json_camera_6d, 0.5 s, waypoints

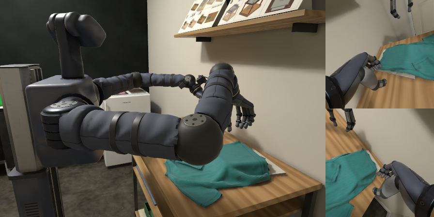R 259 63 754, 4 96 27, 79 -19 58, 40, tips 15 19 124, 21 75 125, 4 74 126, -12 75 121, -27 76 109. L 236 38 1074, 11 99 4, -76 6 65, 40, tips 15 -19 124, 21 -74 126, 4 -74 126, -13 -74 122, -27 -77 109. Base. Camera 1300, -1 -97 -26
{"right": {"position": [0.259, 0.063, 0.754], "rotation": [-0.608, -0.188, 0.771, 0.793, -0.191, 0.579], "gripper": 0.040, "thumb": [0.015, 0.019, 0.124], "index": [0.021, 0.075, 0.125], "middle": [0.004, 0.074, 0.126], "ring": [-0.012, 0.075, 0.121], "little": [-0.027, 0.076, 0.109]}, "left": {"position": [0.236, 0.038, 1.074], "rotation": [-0.643, 0.102, -0.759, -0.757, 0.062, 0.650], "gripper": 0.040, "thumb": [0.015, -0.019, 0.124], "index": [0.021, -0.074, 0.126], "middle": [0.004, -0.074, 0.126], "ring": [-0.013, -0.074, 0.122], "little": [-0.027, -0.077, 0.109]}, "base": [0.000, 0.000, 0.000]}

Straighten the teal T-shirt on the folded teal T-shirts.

{"right": {"position": [0.267, 0.067, 0.752], "rotation": [-0.629, -0.191, 0.754, 0.776, -0.206, 0.596], "gripper": 0.041, "thumb": [0.015, 0.019, 0.124], "index": [0.021, 0.075, 0.125], "middle": [0.004, 0.074, 0.126], "ring": [-0.012, 0.075, 0.121], "little": [-0.027, 0.077, 0.109]}, "left": {"position": [0.316, 0.082, 1.108], "rotation": [-0.854, 0.093, -0.512, -0.493, 0.167, 0.854], "gripper": 0.040, "thumb": [0.015, -0.019, 0.124], "index": [0.021, -0.074, 0.126], "middle": [0.004, -0.074, 0.126], "ring": [-0.013, -0.074, 0.122], "little": [-0.027, -0.077, 0.109]}, "base": [0.000, 0.000, 0.001]}
